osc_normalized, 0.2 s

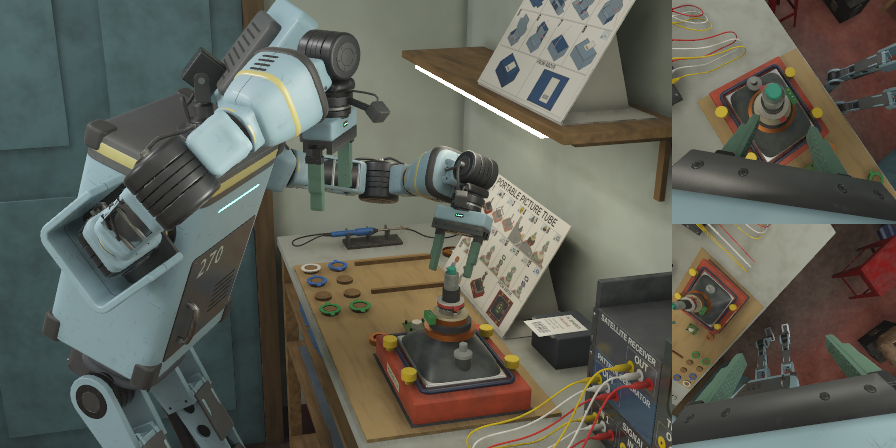R 403 -183 526, 0 0 -100, 0 -100 0, 110. L 505 226 244, -12 -49 -87, -97 23 1, 66. Base. Camera 844 -1352 926, -33 88 -34, 94 34 -2

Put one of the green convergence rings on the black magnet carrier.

[0.000, 0.000, 0.000, 0.000, 0.000, 0.000, -1.00, -0.157, 0.219, -0.090, 0.000, 0.000, 0.000, -0.25, 0.000, 0.000, 0.000]
